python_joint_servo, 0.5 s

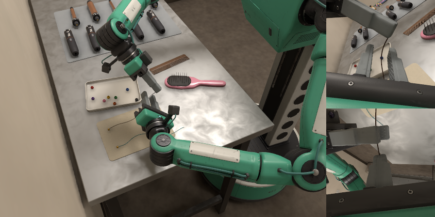R joints 75 7 -74 72 -69 85 -105, 559 130 146, -47 48 -75, -31 -88 -37, 0. L joints 39 42 -45 88 139 -65 51, 588 131 114, -9 -99 -6, -72 10 -69, 24. Torso joints 641. Base. Camera 716 741 789, -18 -62 -76, -95 31 -3
right.servo_j([1.316, 0.131, -1.291, 1.260, -1.197, 1.487, -1.835])
right.gripper.move(0.000)
left.servo_j([0.676, 0.732, -0.781, 1.531, 2.429, -1.142, 0.897])
left.gripper.move(0.024)
torso.move(0.641)
base.move(0.000, 0.000, 0.000)

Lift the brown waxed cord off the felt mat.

left.servo_j([0.683, 0.739, -0.799, 1.531, 2.443, -1.139, 0.982])
